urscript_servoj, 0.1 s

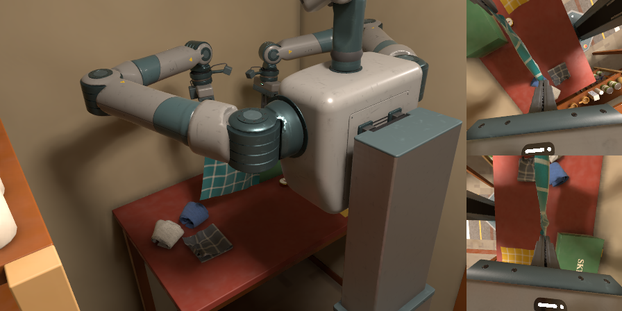R joints 91 43 -95 110 -86 78 -16, 563 -166 312, -3 16 -99, 99 -11 -5, 2. L joints 95 27 -90 106 -81 91 -33, 548 73 374, -7 -1 -100, -92 39 6, 1. Torso joints 874. Base. Camera -520 660 980, 73 -46 -50, -56 -82 -7
servoj([1.5920, 0.7429, -1.6535, 1.9253, -1.4934, 1.3624, -0.2824]) # right
rq_move(251) # right
servoj([1.6663, 0.4639, -1.5743, 1.8505, -1.4137, 1.5845, -0.5833]) # left
rq_move(252) # left
set_torso([0.874])
set_base([0.000, 0.000, 0.0000])

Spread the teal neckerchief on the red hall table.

servoj([1.6066, 0.7220, -1.6647, 1.9291, -1.4607, 1.4223, -0.3244]) # right
rq_move(252) # right
servoj([1.6107, 0.4719, -1.5905, 1.8771, -1.4489, 1.5660, -0.7423]) # left
rq_move(255) # left
set_base([0.000, 0.000, 0.0003])
